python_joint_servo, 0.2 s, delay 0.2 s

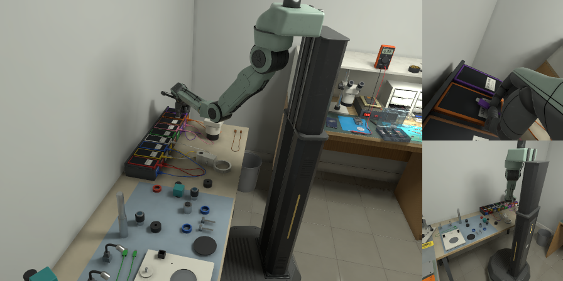R joints 54 31 63 -31 -71 69, 419 -604 842, 12 -6 -99, -44 -90 0, 0, tips 22 46 129, 25 63 131, 8 52 78, -13 50 70. Torso joints 693. Base. Camera 406 1177 1745, -9 -85 -52, -100 7 6
arm.servo_j([0.935, 0.542, 1.101, -0.537, -1.247, 1.208])
arm.gripper.move(0.000)
arm.move_thumb(0.022, 0.046, 0.129)
arm.move_index(0.025, 0.063, 0.131)
arm.move_middle(0.008, 0.052, 0.078)
arm.move_ring(-0.013, 0.050, 0.070)
torso.move(0.693)
base.move(0.000, 0.000, 0.000)

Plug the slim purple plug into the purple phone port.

arm.servo_j([0.984, 0.551, 1.108, -0.538, -1.262, 1.231])
arm.move_thumb(0.022, 0.050, 0.127)
arm.move_index(0.026, 0.058, 0.129)
arm.move_middle(0.008, 0.054, 0.077)
arm.move_ring(-0.013, 0.052, 0.068)
